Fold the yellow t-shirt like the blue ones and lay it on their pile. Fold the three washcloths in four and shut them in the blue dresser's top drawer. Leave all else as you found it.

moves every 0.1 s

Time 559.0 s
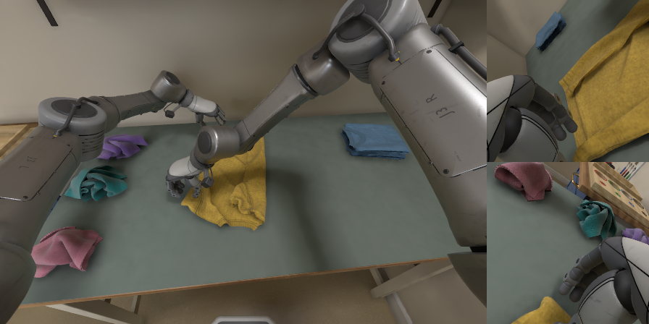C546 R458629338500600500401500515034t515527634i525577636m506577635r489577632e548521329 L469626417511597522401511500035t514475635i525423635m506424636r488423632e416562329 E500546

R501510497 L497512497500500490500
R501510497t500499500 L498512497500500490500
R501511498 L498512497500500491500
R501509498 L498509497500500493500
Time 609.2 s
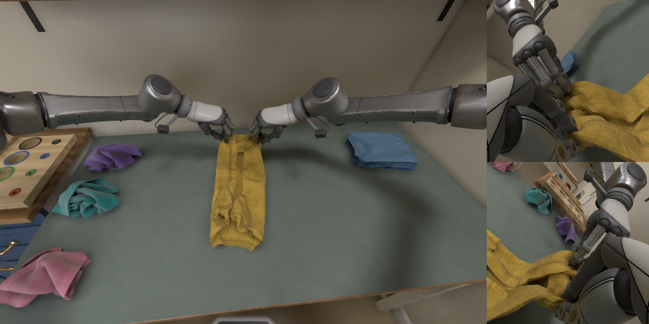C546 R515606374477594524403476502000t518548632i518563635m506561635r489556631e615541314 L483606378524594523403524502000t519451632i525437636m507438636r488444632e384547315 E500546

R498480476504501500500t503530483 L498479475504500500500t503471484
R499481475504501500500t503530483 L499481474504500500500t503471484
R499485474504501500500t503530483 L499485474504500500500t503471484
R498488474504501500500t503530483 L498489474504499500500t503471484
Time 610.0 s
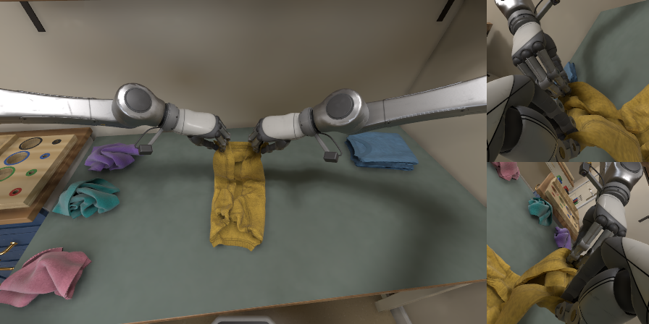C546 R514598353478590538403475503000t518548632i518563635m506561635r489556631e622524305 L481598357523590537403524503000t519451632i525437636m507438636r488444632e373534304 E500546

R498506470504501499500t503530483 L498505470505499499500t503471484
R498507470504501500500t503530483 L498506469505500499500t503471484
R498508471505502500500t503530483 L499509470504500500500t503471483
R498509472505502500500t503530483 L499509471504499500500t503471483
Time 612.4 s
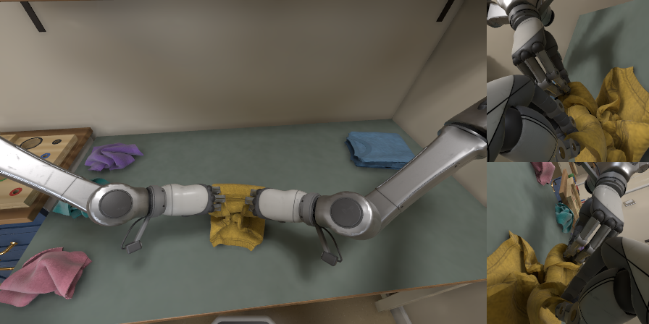C546 R512617321483580558403476504000t518548632i518563635m506561635r489556631e611531316 L479617323523580556403524505000t519451632i525437636m507438636r488444632e375529304 E500546

R500503496501501500500t503530483e502511501 L500504496501500500500t503471483
R499511491502501500500t503530483e503528503 L500511491502500500500t503471483e496520500
R498517487503501501500t503530483e500537504 L500516486503499500500t503471483e492531500
R498518486503501501500t503530483e498538504 L499517485503499500500t503471484e493533498
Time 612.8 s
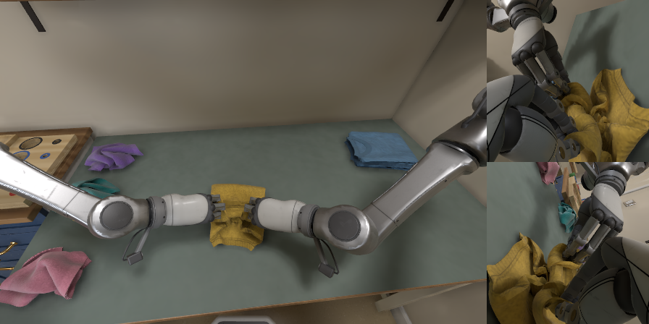C546 R511622317483578560403475505000t518548632i518563635m506561635r489556631e612541317 L478622319523578558403524505000t519451632i525437636m507438636r488444632e373536305 E500546

R498518485503502500500t503530483e500541501 L499517485503499500500t503471484e496531499
R498518485503502500500t503530483e503545497 L499518485503499499500t503471483e497530498
R499513488503501500500t503530483e505534496 L500514488503500499500t503471483e496525499
R500506494t503530483 Lt503471483e497513499
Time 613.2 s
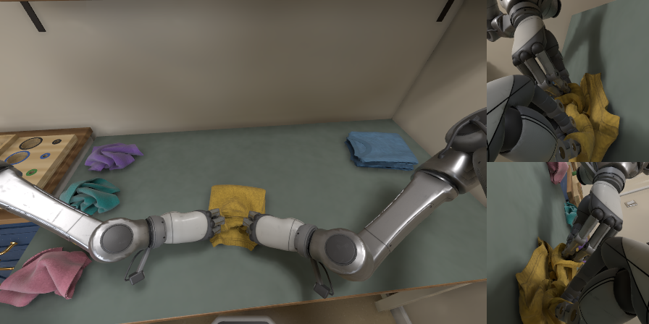C546 R510628312484576563403475506000t518548632i518563635m506561635r489556631e612558317 L478629315523576561403525505000t519451632i525437636m507438636r488444632e372549304 E500546

Rt503530483 Lt503471483
Rt503530483 Lt503471484
Rt503530483 Lt503471484
Rt503530483 Lt503471483
Rt503530483 Lt503471483
Rt503530483 Lt503471483
Rt503530483 Lt503471483
Rt503530483 Lt503471484
Rt503530483 Lt503471484
Rt503530483 Lt503471483
Rt503530483 Lt503471483
Rt503530483 Lt503471483
Rt503530483 Lt503471483
Rt503530483 Lt503471484
Rt503530483 Lt503471484
Rt503530483 Lt503471483
Rt503530483 Lt503471483
Rt503530483 Lt503471483
Rt503530483 Lt503471483
Rt503530483 Lt503471484
Rt503530483 Lt503471484
Rt503530483 Lt503471483
Rt503530483 Lt503471483
Rt503530483 Lt503471483
Rt503530483 Lt503471483
Rt503530483 Lt503471484
Rt503530483 Lt503471484
Rt503530483 Lt503471483
Rt503530483 Lt503471483
Rt503530483 Lt503471483
Rt503530483 Lt503471483
Rt503530483 Lt503471484
Rt503530483 Lt503471484
Rt503530483 Lt503471483
Rt503530483 Lt503471483
Rt503530483 Lt503471483
Rt503530483 Lt503471483
Rt503530483 Lt503471484
Rt503530483 Lt503471484
Rt503530483 Lt503471483
Rt503530483 Lt503471483
Rt503530483 Lt503471483
Rt503530483 Lt503471483
Rt503530483 Lt503471484
Rt503530483 Lt503471484
Rt503530483 Lt503471483
Rt503530483 Lt503471483
Rt503530483 Lt503471483
Rt503530483 Lt503471483
Rt503530483 Lt503471484
Rt503530483 Lt503471484
Rt503530483 Lt503471483
Rt503530483 Lt503471483
Rt503530483 Lt503471483
Rt503530483 Lt503471483
Rt503530483 Lt503471484
Rt503530483 Lt503471484
Rt503530483 Lt503471483
Rt503530483 Lt503471483
Rt503530483 Lt503471483
Rt503530483 Lt503471483
Rt503530483 Lt503471484
Rt503530483 Lt503471484
Rt503530483 Lt503471483
Rt503530483 Lt503471483
Rt503530483 Lt503471483
Rt503530483 Lt503471483
Rt503530483 Lt503471484
Rt503530483 Lt503471484
Rt503530483 Lt503471483
Rt503530483 Lt503471483
Rt503530483 Lt503471483
Rt503530483 Lt503471483
Rt503530483 Lt503471484
Rt503530483 Lt503471484
Rt503530483 Lt503471483
R500500499t503527485i503477490 L500500499t503473485i496523490m499512494
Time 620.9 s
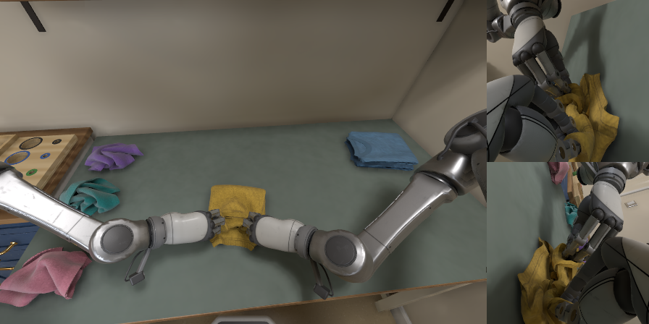C546 R510629312484576564403475506000t518548632i518563635m506561635r489556631e612559316 L478629315523576561403525506000t519451632i524437636m507438636r488444632e371549304 E500546

R500501500t501515493i504484494m500494497r500503500 L500502499t501486494i498515495m499508497r500497500
R501502499498499500500t499497501i505495499m501501500r500507500 L500502498498500501500t499503501i502505498m499501499r500494500
R503502498495498501500t498487503i503504500m501505501r500509500 L498502497495500501500t497514502i504498499m500494500r500492499
R504501495493498501500i502502500m500503501r500505500 L498500495494501501500t498511502i501501499m500498499r500495500
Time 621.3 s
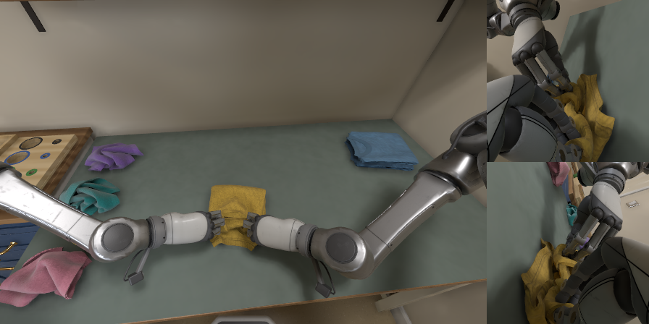C546 R511630312483578560403475505007t517540634i524563635m507564635r489564631e614558315 L477630314522579558403524505007t517459633i524437635m506436635r488438631e371549304 E500546

R503499491493498500500t498487501i502506500m500505500r500506500 L498498492493502500500t498513502i501496500m500495500r500494500
R502497488493498500500t499497500i501501500m500501500r500502500e503490498 L499497489493502500500t499504501m500498500
R501496487493498501500t500497500i500504500m500504500r500504500e502489499 L499497487493502500500t499505500i500494500m500495500r500494500
R501496487493498501500t500499500i499502500m500502500r500502500e496482504 L499496486493502500500t500501499i500497500m500498500r500497500
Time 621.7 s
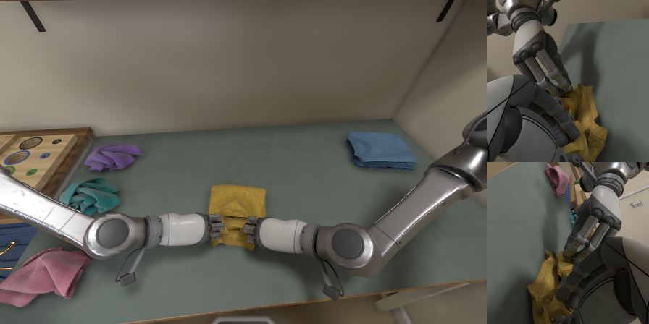C546 R512629307481584551403475505019t516533634i525567635m507568635r489568631e616554314 L477629309524584549403525505019t516467634i525432635m506432635r488431631e369546302 E500546

R502496487493498500500t499496500i500505500m500505500r500505500e482467514 L498495487492502501500t499504499i500495500m500495500r500495500
R502495490494499500500e477463516 L497495490494501501500t500503500r500497500
R502497495e485476510
Ri500501500e495492503 L500499498499500500500
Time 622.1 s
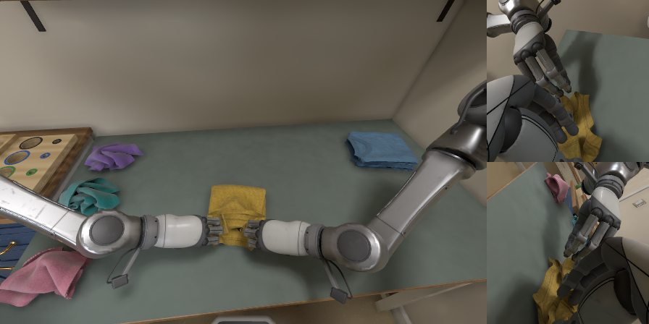C546 R513628303480587545403475505026t515530634i525571635m507572635r489572631e609543319 L476628306524587543403524505026t515471634i525428635m506428635r488428631e368543300 E500546

hold
hold
hold
hold
R509492500494497498500t500498500i500502500m500502500r500502500e513472490 L492492501495500501500t500502500i500498500m500498500r500498500
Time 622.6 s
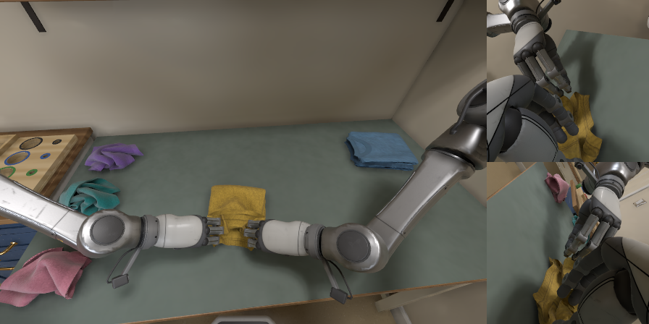C546 R513628303480587545403475505026t515530634i525572635m507572635r489572631e609543319 L476628306524587542403524505026t515471634i525428635m506428635r488428631e368543300 E500546

R519484502489494497500e526453475 L483484503490500503500
R521479503487493496500 L480478503488500503500
R518479504488494496500 L480478503489500503500t500502500i500498500m500499500r500498500
R515478510491496497500t500499500i500501500m500501500r500501500 L479479507492500503500
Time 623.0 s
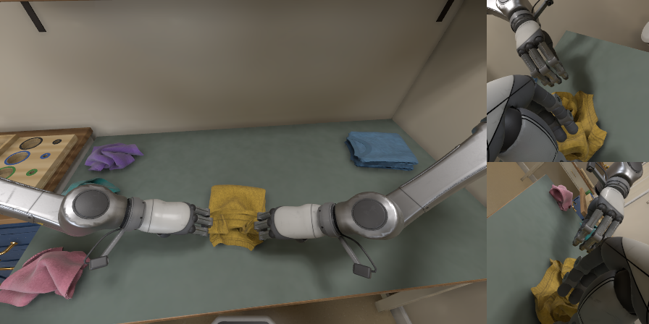C546 R520621304481594528402480501030t515528634i525574635m507574636r489574631e619525308 L468621307520594528402521501030t515473634i525426635m506426635r488426631e361531289 E500546

R514478514494498498500 L478479510494500503500t500502500m500498500r500498500
R513478519495500498500t500498500i500502500m500502500r500502500 L479478513495501502500
R512478523496500498500t500499500i500501500m500501500r500501500 L480477516496501502500t500502500i500498500m500498500r500498500e491490476
R509477528496499497500t500498500i500502500m500502500r500502500 L479477520496500503500
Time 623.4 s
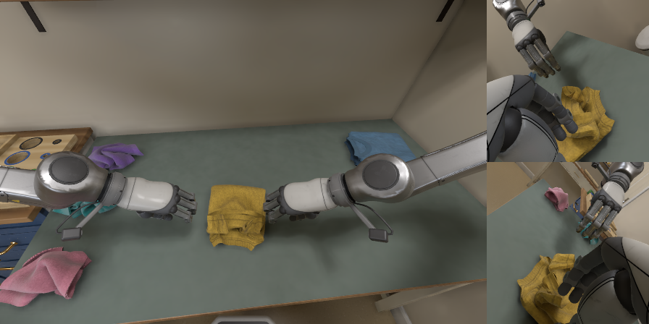C546 R526612312484597520401483500033t515526634i525575635m507575636r489576631e628517296 L459612312518596521402518501034t514474634i525424635m506424635r488423632e357524276 E500546

R507478529496499498500 L480479520496500503500
R504486519 L488486513
R502495507
hold
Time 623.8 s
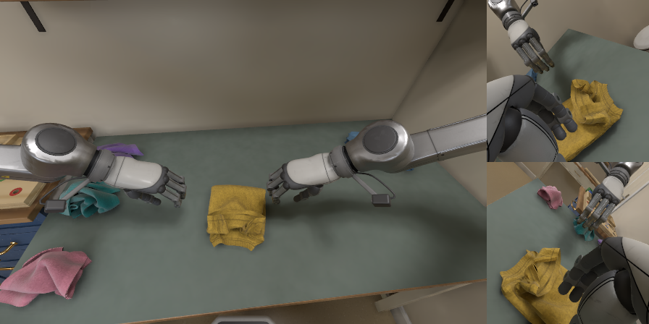C546 R528606320485598516401485500036t514525634i525577635m507577636r489577631e630516293 L453606318515597517401515500036t514475634i525423635m506423635r488422632e356522272 E500546

hold
hold
hold
R495500507t501504500i500496500m500496500r500496500 L510500510500501500500t500499500r500501500
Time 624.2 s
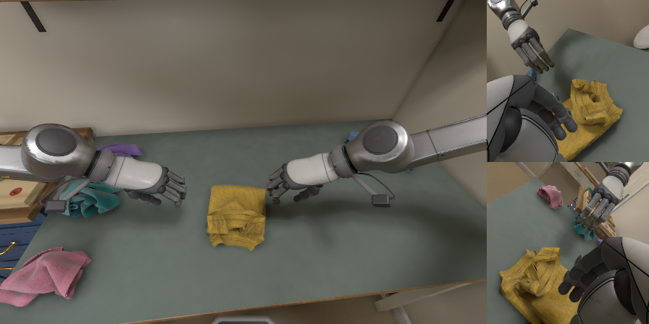C546 R528606321485597517401485500035t514525634i525576635m507577636r489577631e630516293 L453606318515597517401515500036t514475634i525423635m506423635r488422632e356522272 E500546

R489501516500501499500t501505500i500495500m500494500r500495500 L520501520t500493499i499503500m500501500r500502500
R487503520i500495500r500495500 L525504524500501500500t500499500i500501500
R487505518500502500500t501510498i499495499m500497499 L524505523500501500500t500499500i500503500m500503500r500503500
R487506514t500501500i500499500m500499500 L522505519501501500500t500493499i500504500
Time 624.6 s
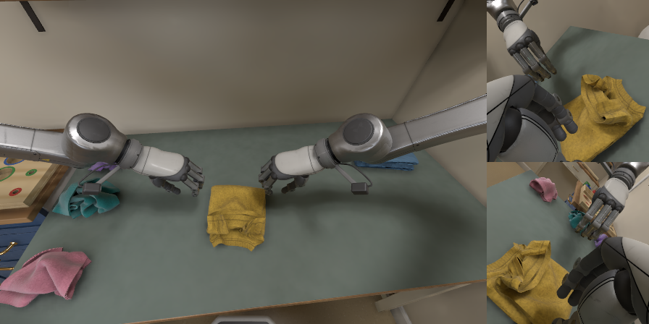C546 R522608328486598516401486502021t516534634i525570635m507571635r489572631e624516300 L463608328515598516401515502031t515473634i525426635m506425635r488425632e363522286 E500546

R487506512501502501500 L521505516501501500500t500501500i500500501m500501500
R487507511 L519507514501502500500t500502500i500499500r500501500
R488509511501501500500 L518509513t500494499i499505499m500503500r500502500
R488510509500501500500 L517510511500501500500t500501501i500503500m500501501
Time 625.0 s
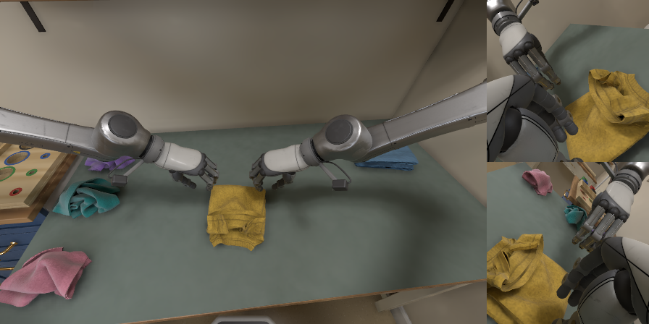C546 R517611333486598517401486504024t515531634i525571635m507571636r489571631e618519306 L471611334515598516401515504028t515471633i525427635m506426635r488427631e370525298 E500546

R487511506500502500500 L516511508t500501500i500500501m500500501r500502500
R487514505 L516515506t500493498i500504499m500503499
R486518503 L515519504501501499500t500500501i500501500m500502500
R487523502 L513522503t500497500i500504499m500502499
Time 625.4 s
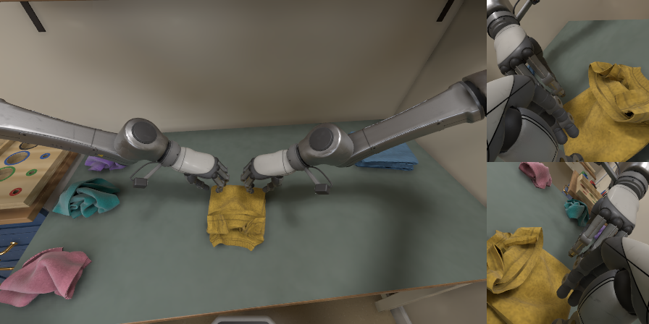C546 R511619336487598517401486505024t515531634i525571635m507571636r489571631e612523313 L478619337516597516401515506021t516467634i525431635m506429635r488429631e376530305 E500546

R488524501 L511523501t500491498i500506499m500504499
R493517495502500500500 L509517495501499500500t500502500i500498500m501500500
R498508488 L505509487502499500500i500496501m500499501
R500503477503500500500 L502502477503500500500
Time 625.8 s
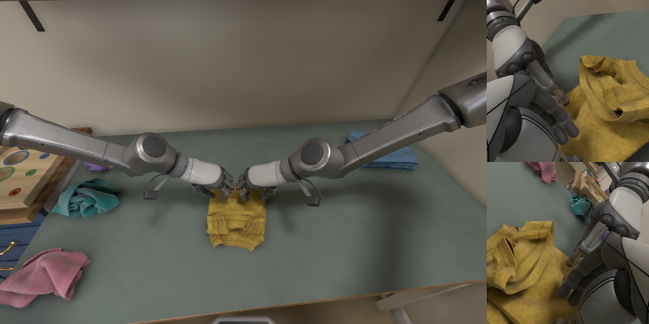C546 R508625334487597519401486505024t515531634i525571635m507571636r489571631e608528316 L481626335516597517401515505020t516467633i525431635m507430635r488429631e379535309 E500546

R500502469503501500500e492492503 L499501468503500500500
R500502467503501500500e488490505 L499501467503500500500
R500502468503500500500e486491506 L499502468503500500500
R500502470503500500500e486496506 L500503470503500500500
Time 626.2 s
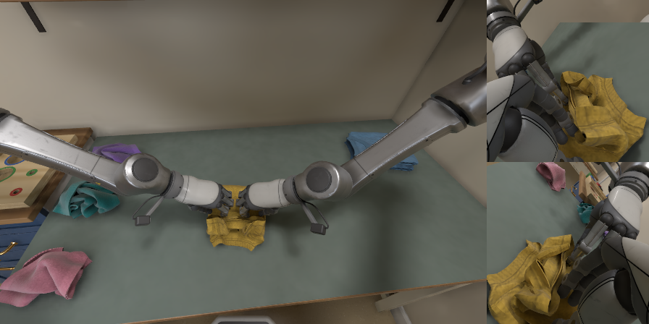C546 R508627322487596523401485506024t515531634i525571635m507571636r489571631e604524319 L481627323516596522401515506024t515469634i525429636m506429636r488429631e379532309 E500546

R500503470503500499500e486500507 L500504471503499500500
R500504470503500499500e486504508 L500504471503499500500
R501505470502500500500e487508508 L500504470
R501505472 L499505471
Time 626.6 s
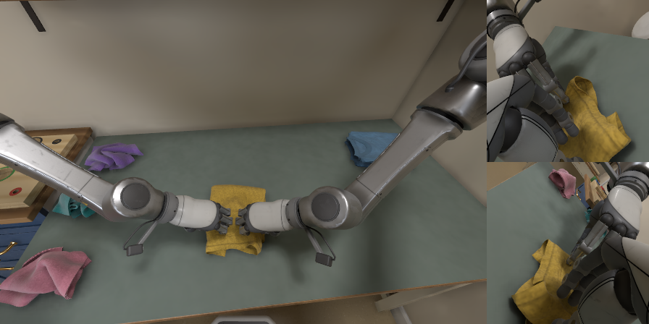C546 R508628308487595527401485505024t515531634i525571635m507571636r489571631e598525322 L480628310516595526401515505024t515469634i525429636m506429636r488429631e381530310 E500546

R502503475 L498503475
R506494482496500500500 L496494482496501500500
R509483491493499500500 L493483490493502501500r500499500
R511477496493497500500 L490476496493501501500
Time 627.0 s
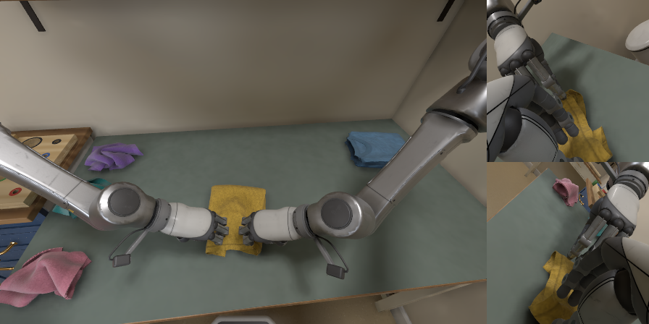C546 R511625302487597521401485505024t515531634i525571635m507571636r489571631e600525321 L478625303516597520401515506024t515470634i525429636m506429636r488428631e379528308 E500546

R511476498494495499500t500498500i500501500m500501500r500501500e524474478 L488476500495500500500t500501501i500499500m500498500
R510479501495494499500e522477479 L486478502r500499500
R510481504497493499500i500501500m500502500 L484480502499499500500t500501500i500498500
R511483505498493499500t500499500i500501500r500501500 L484482503t500501500r500499500
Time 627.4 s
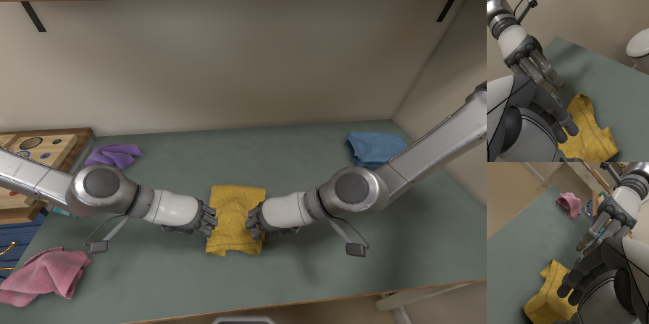C546 R515616303486598515401487497027t515529634i525572635m507572636r489572631e610515312 L472616304516597516401516504027t515471634i525428636m506428636r488427631e370521296 E500546

R511484507498493498500t500499500i500501500r500501500 L483482504
R510485509498493498500t500499500i500502500m500502500r500502500 L481483505500499501500t500502500i500499500m500499500r500498500
R510485510498493499500t500499500m500501500 L480484505t500501500r500499500e482496469
R511486512498492499500t500498500i500502500m500502500r500502500 L478485507500499500500t500502500i500498500m500498500r500498500
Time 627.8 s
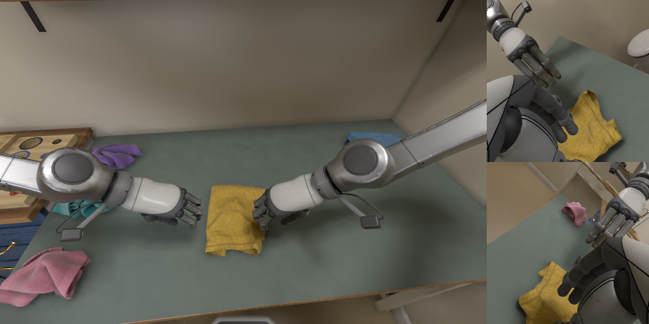C546 R520610307487599510402488486030t515528634i525574635m507574636r489574631e619513303 L463609306515597517401515503029t515472635i525427636m506427636r488426632e362517283 E500546

R511488515498492499500m500501500 L476487509t500501500i500499500m500499500r501500500
R510489517498493498500t500498500i500502500m500502500r500502500 L475487510500499500500t500502500i500498500m500498500r500498500e484509468
R510491519498493498500i500501500r500501500 L474489511t500501500i500499500m500499500r500499500e487509471
R510493521498493499500t500498500i500502500m500502500r500502500 L472491513500498501500t500502500i500498500m500498500r500498500e489506474
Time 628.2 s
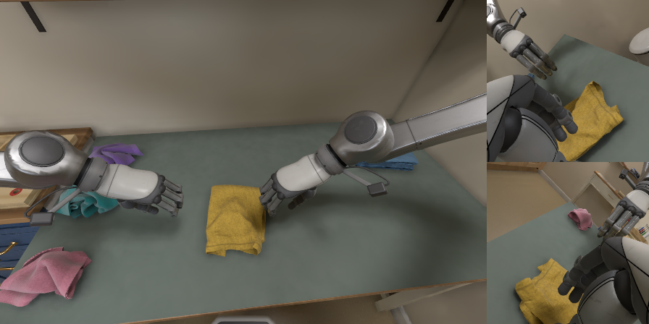C546 R524606315488599506404490476034t515526634i525576636m507576636r489576631e624514299 L452604311515597517401515502033t515474634i525425636m506425636r489424632e355521268 E500546

R510495521498493499500r500501500 L474492514e492504479
R507497514 L484495509500499500500e497501489
hold
R500499499500500500500
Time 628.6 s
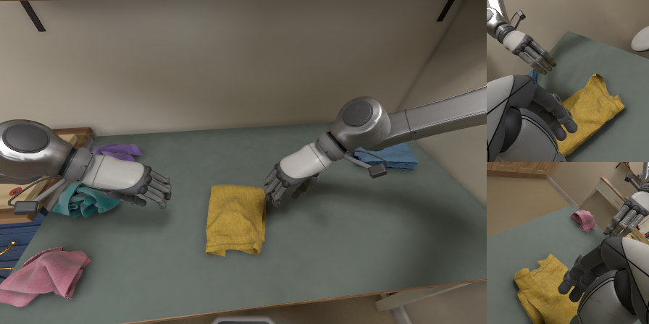C546 R526605319489599504405490471036t514525634i525577636m507577636r489577631e625516299 L446602315515597517401515501035t514475634i525424636m506424636r489423632e352521261 E500546

hold
L500499499
hold
R496500503500496500500t500499500i500501500m500501500r500501500
R488501511499489500500
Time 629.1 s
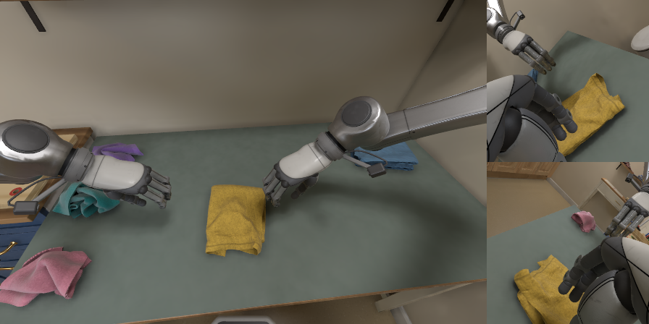C546 R526605320489599503405490469036t514525634i525577636m507577636r489577631e624516301 L446602315515597517401515501035t514475634i525424636m506424636r489423632e352521262 E500546

R481503516497485501500t500498500i500502500m500502500r500502500
R479504518497483501500
R480505517497483501500t500497500i500502500m500502500r500502500
R481505516498483501500r500502500
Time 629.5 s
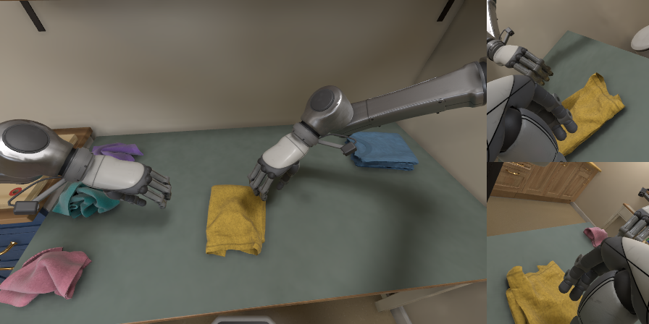C546 R517607327488599496416487448041t514523634i525579636m507579636r488579631e613522313 L446602315515597517401515501035t514475634i525424636m506424636r489423632e353521261 E500546

R482505515498483501500t500497500i500502500m500502500r500503500 L501499498
R483506515498483501500r500502500
R483507516497483501500t500498500i500502500m500503500r500502500
R484507516497483501500
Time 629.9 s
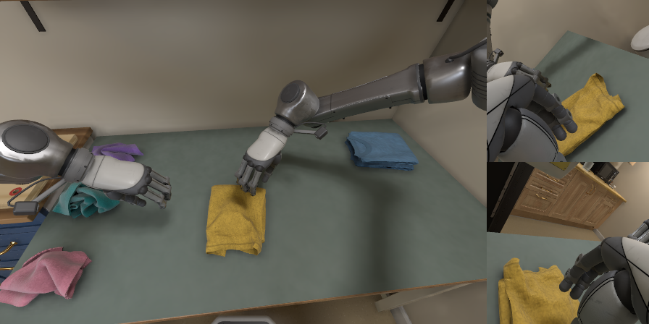C546 R510609334488599489432483428045t514520634i525581636m507582636r488582631e598529323 L446602315515597517401515501035t514475634i525424636m506424636r489423632e353521261 E500546

R485507516498483501500t500498500i500503500m500502500r500502500
R486507515498483501500
R486508515498483501500t500498500m500501500r500502500
R486509517498483500500
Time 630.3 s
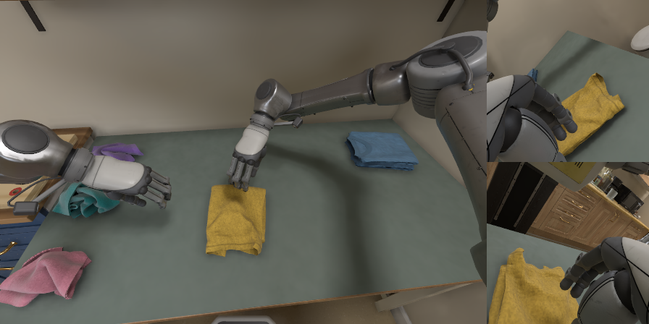C546 R503612341490598481453479414050t513518634i525584636m507584636r488584631e582536330 L446602314515597517401515501035t514475634i525424636m506424636r489423632e353521261 E500546

R486510518498483500500t500498500i500501500m500502500r500502500
R486511517498484500500
R488512516498483501500t500498500i500502500
R491514513499483501500
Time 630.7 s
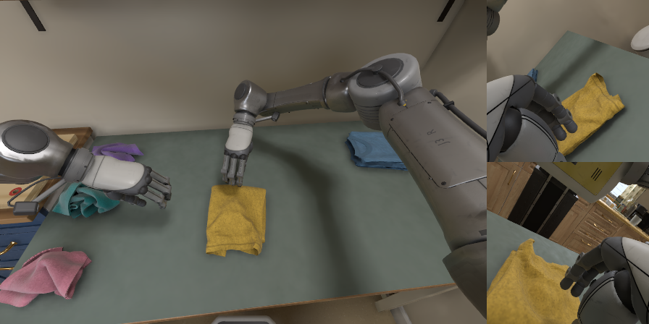C546 R497617348494597475476474406053t513516634i525585636m507585636r488586631e562546333 L446602314515597517401515501035t514475634i525424636m506424636r489423632e353521261 E500546

R494517508499485500500m500501500r500501500
R497519503499489500500
R499524499500493500500
R501531495
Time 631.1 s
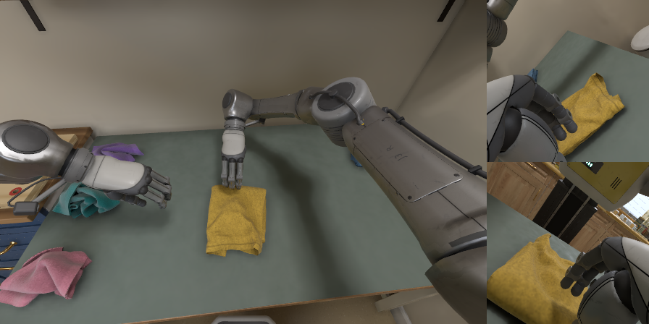C546 R495626350497596472493472404055t513516634i525586636m507586636r488587631e550555333 L446602314515597517401515501035t514475634i525424636m506424636r489423632e353521261 E500546

R502526494
R502513496
hold
R501499498
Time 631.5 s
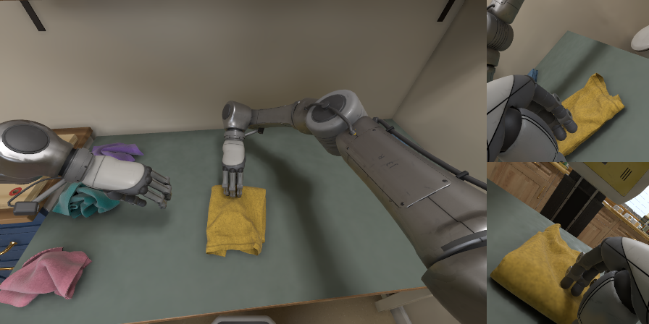C546 R496633349498596472493472404055t513516634i525586636m507586636r488587631e549560332 L446602314515597517401515501035t514475634i525424636m506424636r489423632e353521261 E500546

hold
hold
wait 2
R502499499
hold
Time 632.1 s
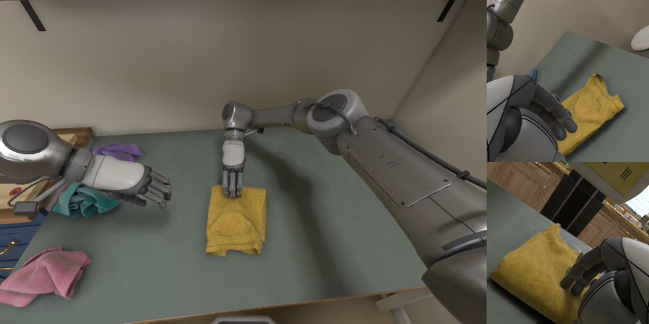C546 R496633349498596473493473404055t513516634i525586636m507586636r488587631e549560332 L446602314515597517401515501035t514475634i525424636m506424636r489423632e353521261 E500546

R502499498
hold
hold
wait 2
R501500499
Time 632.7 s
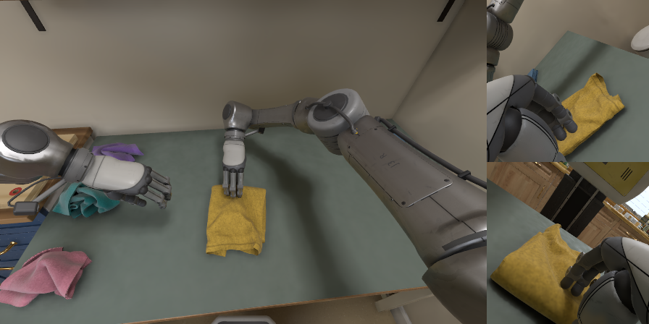C546 R496633349498596473493473404055t513516634i525586636m507586636r488587631e549559332 L446602314515597517401515501035t514475634i525424636m506424636r489423632e353521261 E500546

R501501498
hold
hold
R501500499
hold
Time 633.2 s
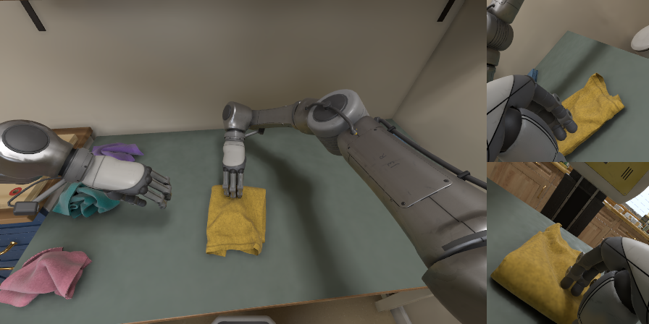C546 R496634349498596473493473404055t513516634i525586636m507586636r488587631e549560332 L446602314515597517401515501035t514475634i525424636m506424636r489423632e353521261 E500546

R501500498
R501500498t500502500i500499500m500499500r500497500
R501501498t500508499i499496499m500497499r500494500
Rt501518498i499490499m499494499r500494500
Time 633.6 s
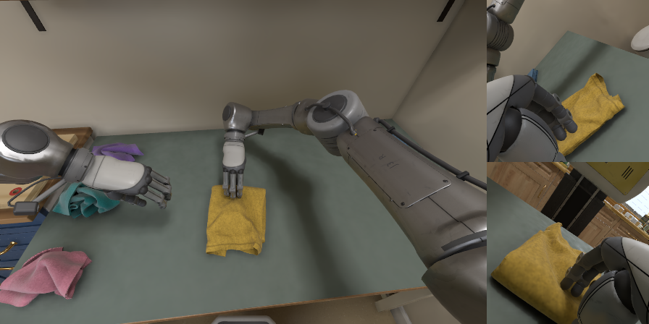C546 R496634349498596473493473404048t514520634i525583635m507584635r488583631e549560332 L446602314515597517401515501035t514475634i525424636m506424636r489423632e353521261 E500546

Rt502530493i499483497m499490498r500495500
Rt503533489i499480495m500488497r500495500
R501500498t498487502i501505501m500501500r500501500
Ri501513503m500506502r500503500
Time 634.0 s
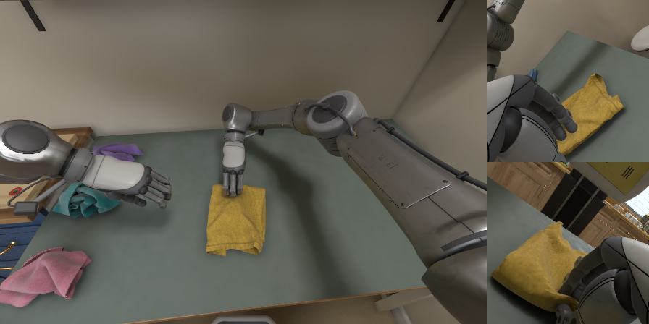C546 R496634349498596473493472404023t517536631i525573634m506577634r488580632e549560332 L446602314515597517401515501035t514475634i525424636m506424636r489423632e353521261 E500546

Rt495473506i501514503
Rt498490502i500505501m500502501
Rt499496501i500501500
R501501499t500502500r500497500
